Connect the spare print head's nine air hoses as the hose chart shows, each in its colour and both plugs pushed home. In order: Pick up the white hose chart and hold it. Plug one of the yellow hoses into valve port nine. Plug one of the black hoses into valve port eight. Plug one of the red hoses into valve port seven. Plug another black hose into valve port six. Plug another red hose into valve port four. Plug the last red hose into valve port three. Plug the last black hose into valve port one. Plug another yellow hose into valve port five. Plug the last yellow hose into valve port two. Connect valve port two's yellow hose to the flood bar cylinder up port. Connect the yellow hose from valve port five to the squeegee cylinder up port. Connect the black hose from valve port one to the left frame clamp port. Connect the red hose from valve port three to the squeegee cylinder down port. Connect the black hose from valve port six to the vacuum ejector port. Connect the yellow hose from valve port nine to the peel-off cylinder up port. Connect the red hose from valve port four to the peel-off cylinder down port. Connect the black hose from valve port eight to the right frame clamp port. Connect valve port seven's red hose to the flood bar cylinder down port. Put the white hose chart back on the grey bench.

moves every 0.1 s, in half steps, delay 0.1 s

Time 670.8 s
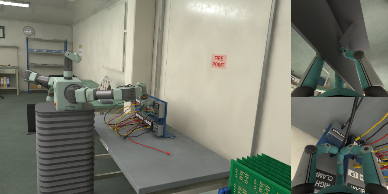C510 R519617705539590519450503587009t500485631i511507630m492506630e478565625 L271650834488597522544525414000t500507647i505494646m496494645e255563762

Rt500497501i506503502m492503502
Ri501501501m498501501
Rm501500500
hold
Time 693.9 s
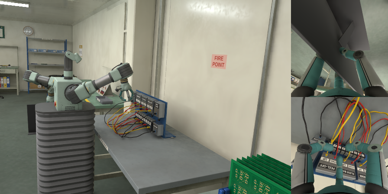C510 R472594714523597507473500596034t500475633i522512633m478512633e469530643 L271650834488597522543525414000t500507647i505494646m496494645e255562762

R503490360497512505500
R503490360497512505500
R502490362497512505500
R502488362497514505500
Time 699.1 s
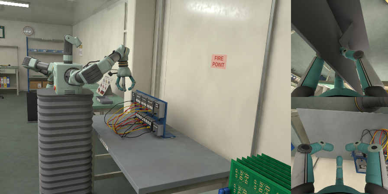C510 R474559618513599499504501600034t500475633i522512633m478512633e434531564 L271621834488597522543525414000t500507647i505494646m496494645e255534762

B498493500
B496488500
B495483500
R501500489502500501500 B494477500
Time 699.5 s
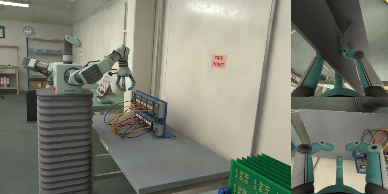C510 R474559615513599498504501600034t500475633i522512633m478512633e434531561 L272621831488597522543525414000t500507647i505494646m496494645e255534759

B492473500
B490469499
B489464499
B489460500
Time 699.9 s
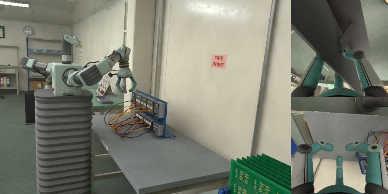C510 R476559601512599499504500600034t500475633i522512633m478512633e436531549 L274621818488597522543525414000t500507647i505494646m496494645e257534747

B488456500
B486452499
B484449499
B484446500
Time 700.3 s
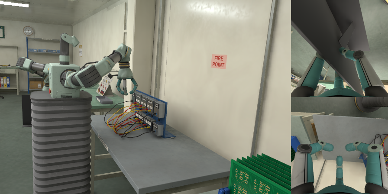C510 R479559581513599499505501600034t500475633i522512633m478512633e438531530 L277621798488597522543525413000t500507647i505494646m496494645e260534728

B483443500
B482440499
B482437499
B481435499
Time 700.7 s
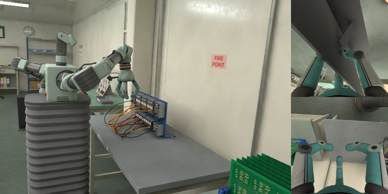C510 R482559555513599499505501600034t500475633i522512633m478512633e442531504 L281621772488597522543525413000t500507647i505494646m496494645e264534703

B480434499
B480433499
B480432500
B480432500
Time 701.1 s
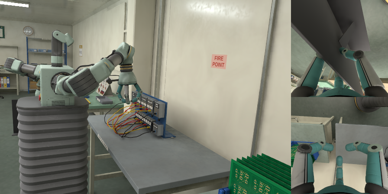C510 R487559524513599499505500600034t500475633i522512633m478512633e446531475 L286621742488597522543525413000t500507647i505494646m496494645e268534673

B480431499
B480431499
B480432499
B480433499
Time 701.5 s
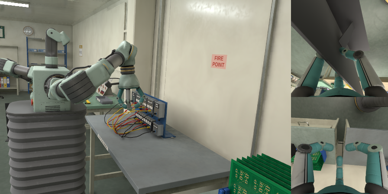C510 R491559494513599499505500600034t500475633i522512633m478512633e450530444 L290621711488597523543525413000t500507647i505494646m496494645e273534643

B480434499
B481435499
B482437499
B482440500
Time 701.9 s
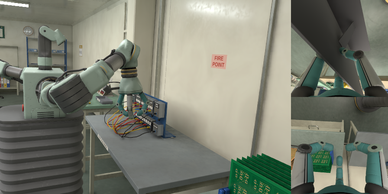C510 R494559463513599499505500600034t500475633i522512633m478512633e454531414 L295621682488597523542525413000t500507647i505494646m496494645e277534613

B483442500
B484445499
B485448499
B485452500
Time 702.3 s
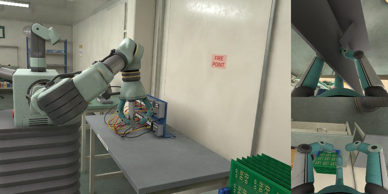C510 R498559434513599499506500600034t500475633i522512633m478512633e458531381 L299621653488597523542526413000t500507647i505494646m496494645e281534581

B486455500
B488459499
B490463499
B491468500
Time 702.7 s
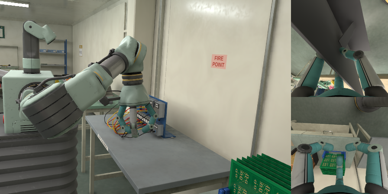C510 R500559417513599499506500600034t500475633i522512633m478512633e459531367 L301621636488597523542526413000t500507647i505494646m496494645e283534567

B492473500
B493477500
B494481500
B496486500
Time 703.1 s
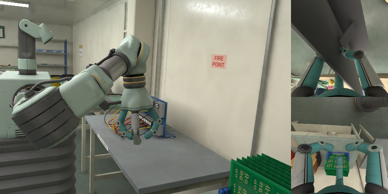C510 R502559406513599499506500600034t500475633i522512633m478512633e461531354 L303621625488597523542526413000t500507647i505494646m496494645e285534554

B498492500
R501498503
hold
hold
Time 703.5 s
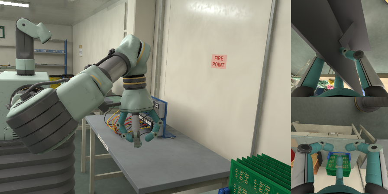C510 R503559403513599499506500600034t500475633i522512633m478512633e462531350 L303621622488597523542526413000t500507647i505494646m496494645e286534550

hold
hold
hold
hold
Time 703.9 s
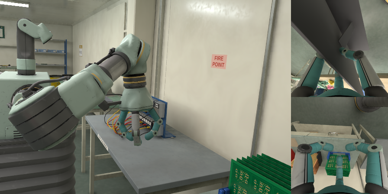C510 R502559404513599499506501600034t500475633i522512633m478512633e462530350 L303621622488597523542525413000t500507647i505494646m496494645e286534550

hold
hold
hold
L506470505
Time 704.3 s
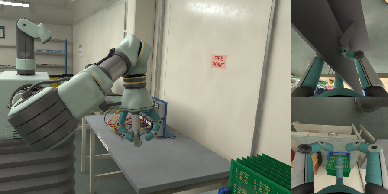C510 R503559403513599499506500600034t500475633i522512633m478512633e462530350 L303621622488597523542525413000t500507647i505494646m496494645e286534550

L512444512
L520412520
L526392525e516446514
L535380529e519442517
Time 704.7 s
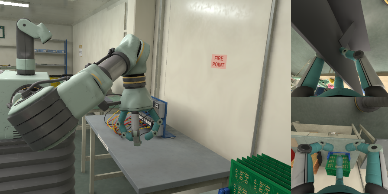C510 R502559403513599499506500600034t500475633i522512633m478512633e462530350 L305612625488597522542525413000t500507647i505494646m496494645e287529551

L543380530503500499500e522442519
L562390523
L584408513
L606434499
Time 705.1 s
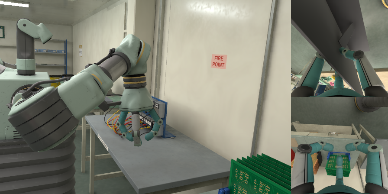C510 R502559403513599499506500600034t500475633i522512633m478512633e462530350 L313594630489597523542526413000t500507647i505494646m496494645e290519554

L618456491e527476547
L625470485e528486554
L626474484
L624476483
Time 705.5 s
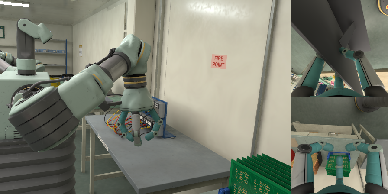C510 R503559403513599499506500600034t500475633i522512633m478512633e462530350 L334587629488597523542526413000t500507647i505494646m496494645e295514562

L624478483
L624476483e552500580
L624476481e556502582
L623476480e563508585
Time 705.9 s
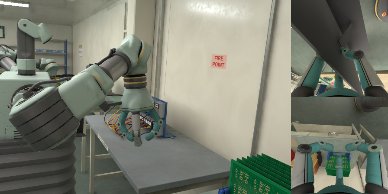C510 R503559403513599499506500600034t500475633i522512633m478512633e462530350 L355585627488597523542526413000t500507647i505494646m496494645e303512575

L623476480
L624476481
L624476481
L625476479501498498500e595538591
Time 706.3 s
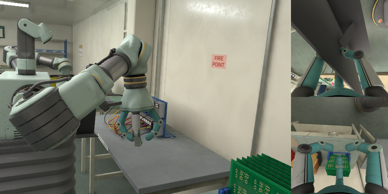C510 R503559403513599499506500600034t500475633i522512633m478512633e462531350 L377582625488597523542526413000t500507647i505494646m496494645e315513590

L620478477501496498500e604556590
L600480477501492498500e595562577
L577484475501488498500e581550558
L559486476501486498500e569532542
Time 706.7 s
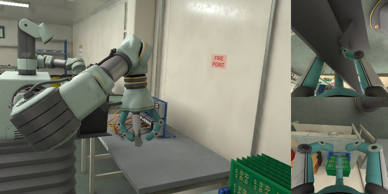C510 R503559403512599499506501600034t500475633i522512633m478512633e462531350 L398580621487597523546526415000t500507647i505494646m496494645e335524607

L552486477501486498500e564504528
L553486475501482498500e567468517
L562486469501478498500e578434506
L569488463503472499500e590414499
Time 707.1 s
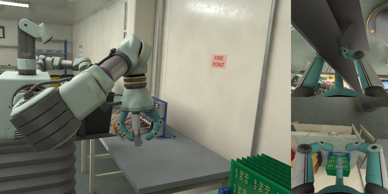C510 R503559403513599499506500600034t500475633i522512633m478512633e462531350 L406580618485597521553526419000t500507647i505494646m496494645e343524611

L577490455501468498500e600420496
L579490450501462498500e605436496
L575492446501456498500e602456497
L567492447501454498500e594468496
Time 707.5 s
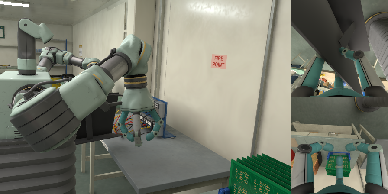C510 R503559403512599499506501600034t500475633i522512633m478512633e462531350 L419580611480596519568527432000t500507647i505494646m496494645e359511611

L559494447499454497500e586478494
L551494448499454497500e578482493
L547494449501452498500
L544494450501452498500
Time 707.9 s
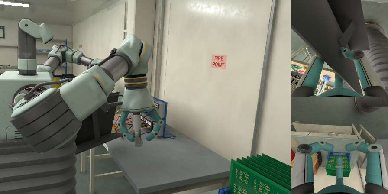C510 R503559403512599499506500600034t500475633i522512633m478512633e462531350 L430581602476596512586527456000t500507647i505494646m496494645e377507610

L542494451501454498500
L539496452500454500500
L539496452500454500500
L538498454500454500500
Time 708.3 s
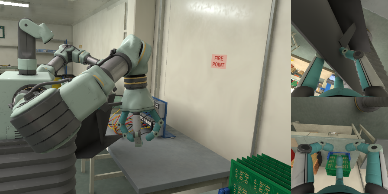C510 R503559403512599499506500600034t500475633i522512633m478512633e462531350 L436581594474596506594527479000t500507647i505494646m496494645e384506609

L536498453501454498500
L536498453501452498500
L536496453500452500500e544514495
L535496452500452500500e544516495
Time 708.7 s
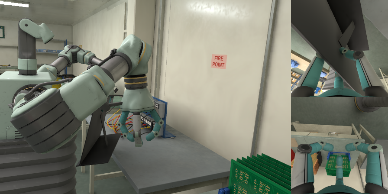C510 R503559403512599499506500600034t500475633i522512633m478512633e461531350 L444583585474597498596526509000t500507647i505494646m496494645e394507608

L536496453500454500500e542516495
L536498455498456499500e541510492
L531498459500460500500
L526496466500466500500
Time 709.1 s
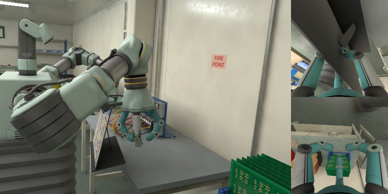C510 R503559403512599499506500600034t500475633i522512633m478512633e461531350 L450584578475596492591526531000t500507647i505494646m496494645e399510607

L515494476500476500500
hold
hold
hold
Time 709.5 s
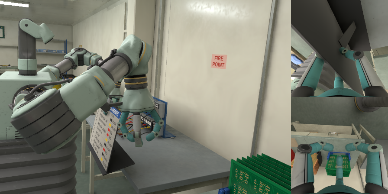C510 R503559403512599499506500600034t500475633i522512633m478512633e461531350 L453584574476597489586526543000t500507647i505494646m496494645e403510606

hold
hold
hold
L495492502
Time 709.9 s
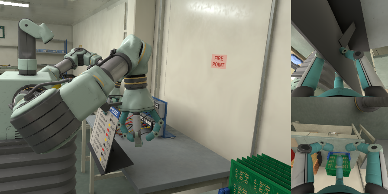C510 R503559403512599499506500600034t500475633i522512633m478512633e461531350 L453584574476597489586526543000t500507647i505494646m496494645e403510607

L493492501
hold
hold
hold
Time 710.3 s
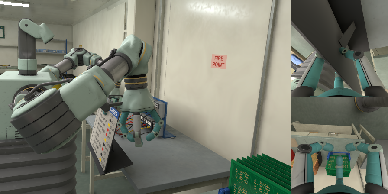C510 R503559403512599499506500600034t500475633i522512633m478512633e461531350 L452584575476597489586526543000t500507647i505494646m496494645e402510607

hold
L498492499 B501500500
B507500500
B517500501
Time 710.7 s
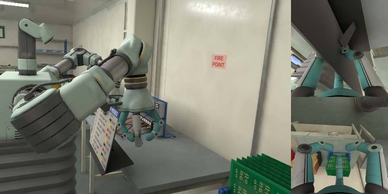C510 R503559403513599499506500600034t500475633i522512633m478512633e462531350 L452584575477597489586526543000t500507647i505494646m496494645e402510607

B527500501
B535500501
B541500501
B546501501
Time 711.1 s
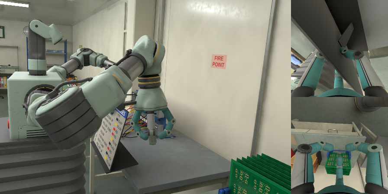C510 R515559408513599499505500600034t500475633i522512633m478512633e472530354 L463584580476597489586526543000t500507647i505494646m496494645e412511611

B549501502
B550500502
B548500502
B544501501
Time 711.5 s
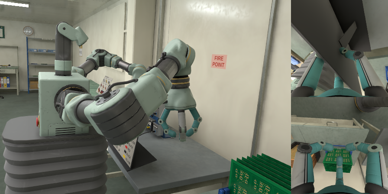C510 R537559420512599499505500600034t500475633i522512633m478512633e496531365 L485585591477597488586526544000t500507647i505494646m496494645e434510622

B539500501
B532500501
B523500501
B513500500
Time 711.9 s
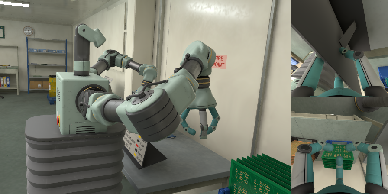C510 R551560426512599499505501600034t500475633i522512633m478512633e509531371 L498585597476596488586526544000t500507647i505494646m496494645e446510628

hold
hold
hold
hold
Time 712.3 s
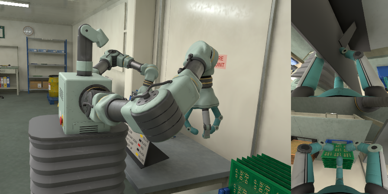C510 R551559426513599499505500600034t500475633i522512633m478512633e510532372 L498584596477597488586526544000t500507647i505494646m496494645e447510629

hold
hold
hold
hold
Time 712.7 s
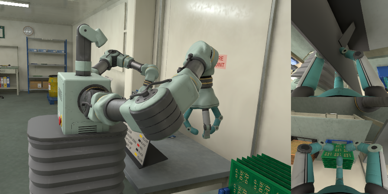C510 R551560426512599499505500600034t500475633i522512633m478512633e510531372 L499585597476596488586526544000t500507647i505494646m496494645e448510628

hold
L492506494500494500500
L495524491500490500500
L497538492500490500500
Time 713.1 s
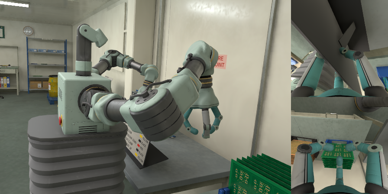C510 R551559426513599499505500600034t500475633i522512633m478512633e510531372 L498586596477597488585526546000t500507647i505494646m496494645e448512629

L498538495500492500500
L499532497
L499528497e514506498
L504524502e518502495
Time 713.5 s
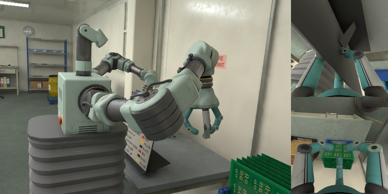C510 R551560426512599499505500600034t500475633i522512633m478512633e510531372 L498593596477597487583526549000t500507647i505494646m496494645e449515630

L511520505e520504494
L519514511e525510494
L525508513e526508492
L528504515e526506492
